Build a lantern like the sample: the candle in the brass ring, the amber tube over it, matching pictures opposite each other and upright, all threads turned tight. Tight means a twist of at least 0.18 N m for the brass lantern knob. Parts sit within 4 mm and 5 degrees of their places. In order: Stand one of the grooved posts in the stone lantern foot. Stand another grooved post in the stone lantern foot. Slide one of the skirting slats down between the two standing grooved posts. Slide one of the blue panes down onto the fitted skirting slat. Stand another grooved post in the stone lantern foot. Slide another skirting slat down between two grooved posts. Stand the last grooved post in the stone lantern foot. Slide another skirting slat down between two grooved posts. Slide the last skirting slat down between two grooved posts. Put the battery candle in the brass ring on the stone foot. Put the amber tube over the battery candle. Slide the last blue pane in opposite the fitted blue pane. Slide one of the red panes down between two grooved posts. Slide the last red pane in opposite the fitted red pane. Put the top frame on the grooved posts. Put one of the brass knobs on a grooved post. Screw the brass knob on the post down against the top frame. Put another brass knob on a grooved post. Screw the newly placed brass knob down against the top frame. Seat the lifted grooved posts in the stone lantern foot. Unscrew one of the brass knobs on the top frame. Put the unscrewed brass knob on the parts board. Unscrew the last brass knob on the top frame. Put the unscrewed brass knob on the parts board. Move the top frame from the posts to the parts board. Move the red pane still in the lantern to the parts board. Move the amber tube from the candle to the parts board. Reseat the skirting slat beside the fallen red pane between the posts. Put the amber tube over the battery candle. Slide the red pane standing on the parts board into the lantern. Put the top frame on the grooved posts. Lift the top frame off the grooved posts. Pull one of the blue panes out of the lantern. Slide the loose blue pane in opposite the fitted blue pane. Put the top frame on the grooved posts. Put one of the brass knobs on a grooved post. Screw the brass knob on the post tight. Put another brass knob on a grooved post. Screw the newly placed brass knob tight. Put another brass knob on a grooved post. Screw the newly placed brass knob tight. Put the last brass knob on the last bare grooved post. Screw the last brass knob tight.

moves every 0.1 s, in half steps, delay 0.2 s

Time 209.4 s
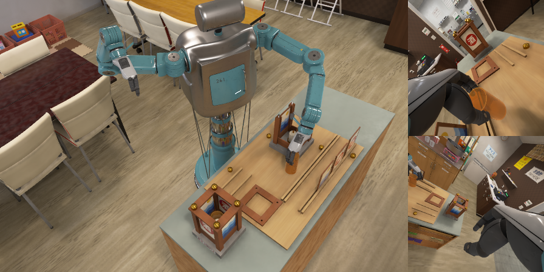C547 R413688495500600500541499409021t515522624i515571626m507543574e372693554 L577790476500600500559500581050t515488625i522423625m504423625e609717559

L504426512500504500500
L504400517500506500500e524442520
L503394519500506500500e522438521
L505390519500506500500e519442523
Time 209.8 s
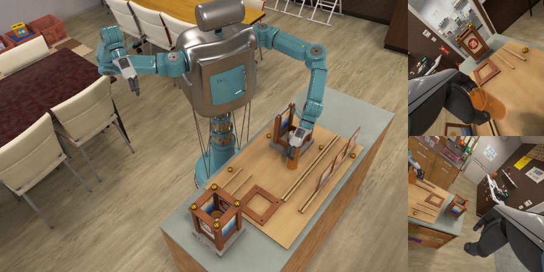C547 R413688495500600500541499409021t515522624i515571626m507543574e372693554 L577780478500600500561500580050t515488625i522423625m504424625e612713561

L504390523502506501500e516444526
L505390526502508501500
L507392531502508501500
L508394535500506500500
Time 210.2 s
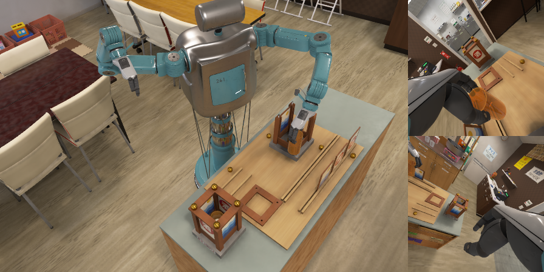C547 R413688495501600500541499409021t515522624i515571626m507543574e372693554 L578756482500600500564500577050t515488625i522423625m504424625e616700566

L510396540500506500500e512452535
L514404553503508499500
L515420566503508499500
L518458585500508500500
